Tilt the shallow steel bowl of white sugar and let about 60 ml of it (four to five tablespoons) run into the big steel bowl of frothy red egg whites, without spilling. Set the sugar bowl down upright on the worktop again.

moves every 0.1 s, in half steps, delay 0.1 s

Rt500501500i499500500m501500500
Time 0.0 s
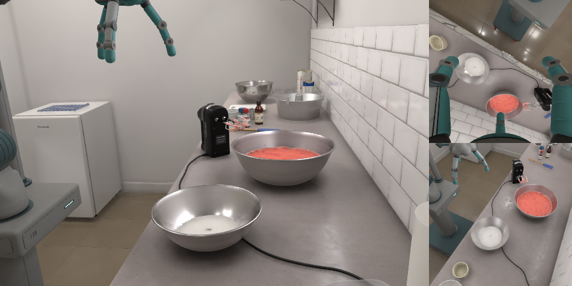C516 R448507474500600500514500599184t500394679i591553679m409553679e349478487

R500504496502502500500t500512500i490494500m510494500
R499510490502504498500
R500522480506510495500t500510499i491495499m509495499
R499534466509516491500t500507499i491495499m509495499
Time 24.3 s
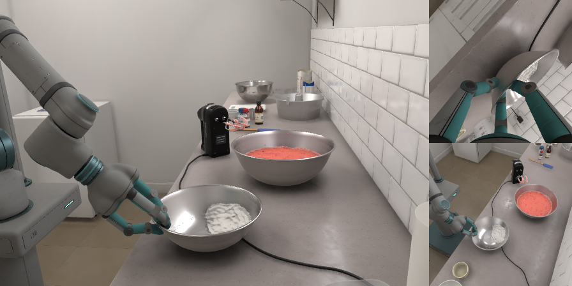C516 R466597430567573514570431518000t500488678i507505678m494505678e355483476

hold
R500498500502500496500
hold
hold
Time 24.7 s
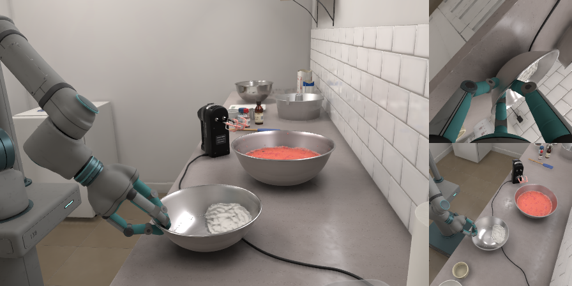C516 R466598430568572515570431518000t500488678i507505678m494505678e355483476

hold
R500500500500500500500t500515491i482489487m517489487
Rt500504498i496497497m504497497
Rt500498500i501501500m499501500
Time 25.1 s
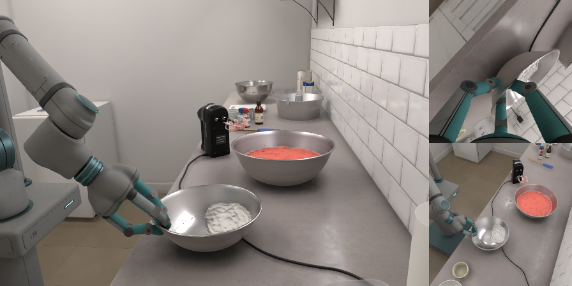C516 R466598430567573514570431518000t500488678i507505678m494506678e355483476

Rt500496500i503501500m497501500
Rt500494500i506503500m493503500
Rt500487500i513506500m486506500
Rt500491500i514507500m484506500
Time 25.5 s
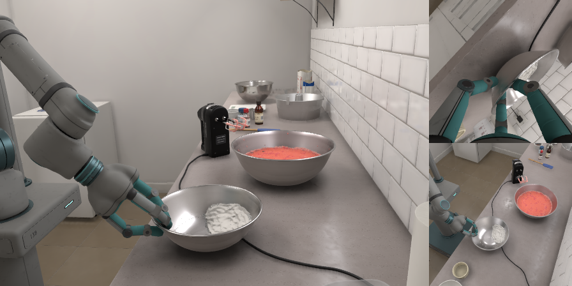C516 R466597430568572514570431518010t500482679i511508678m489509678e355483476

Rt500496500i510504500m486505500
Ri503501501m490503500
Ri499499501m498500501
Rm504498501
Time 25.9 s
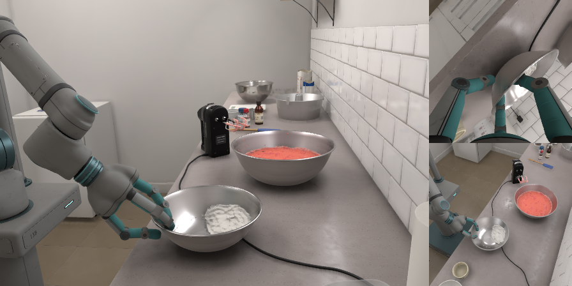C516 R466598430568572515570431518034t500476679i523513679m474515678e355483476

hold
R500496500t500490500i508505500m496503500
R498490500
R494482499t500492500
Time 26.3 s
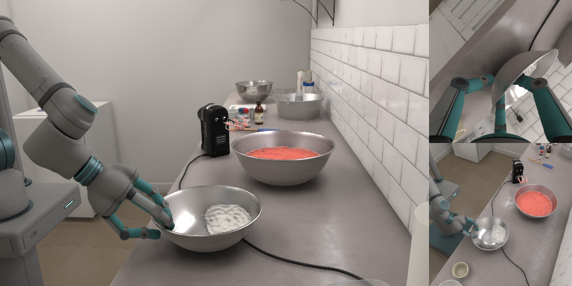C516 R466597430568572515570431518037t500471679i524514679m475514679e355483476

R488468497
R483452496t500493500i507504500m494504500
R477436492t500486500i513507500m487507500
R473428491t500487500
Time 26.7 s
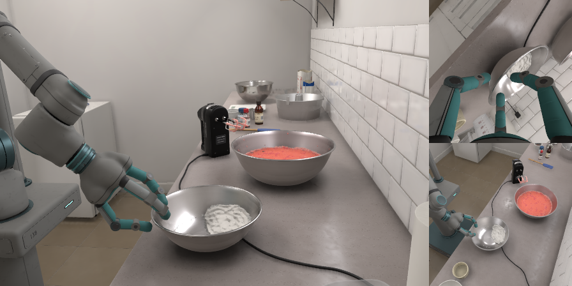C516 R463589429568572515570431518054t500463679i532518679m468518679e350481479

R471424491
R473428491i503502500m497502500
R479438492
R485452495
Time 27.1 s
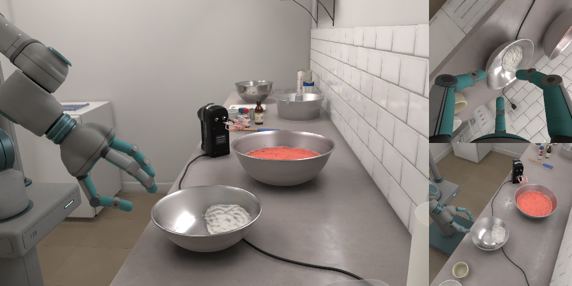C516 R457573427568572514570430518076t500452679i542524679m458524679e341480486

R492468497
R496480498
hold
hold
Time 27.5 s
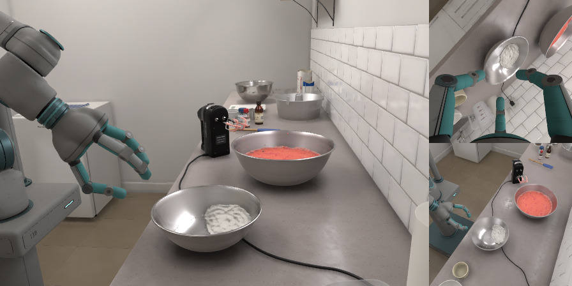C516 R455566427568572514570431518076t500452679i542524679m458524679e338479488

hold
R500500500
hold
hold
hold
R500502500
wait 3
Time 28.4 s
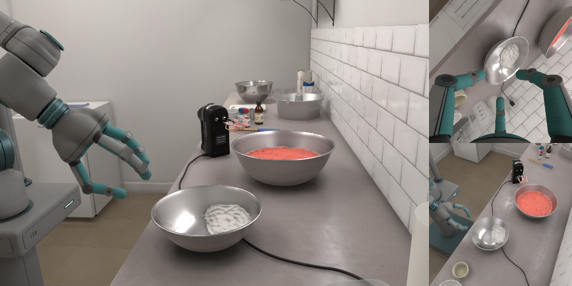C516 R455567427568572515570431518076t500452679i542524679m458524679e338479488

hold
hold
hold
hold
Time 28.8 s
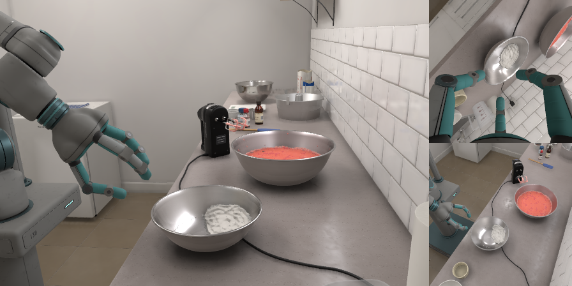C516 R455567427568572515570431518076t500452679i542524679m458524679e338479488

hold
hold
hold
hold
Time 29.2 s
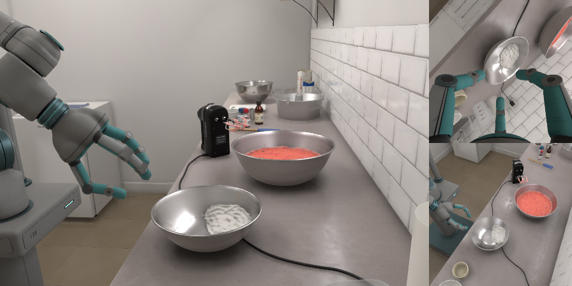C516 R455567427568572515570431518076t500452679i542524679m458524679e338479488

done
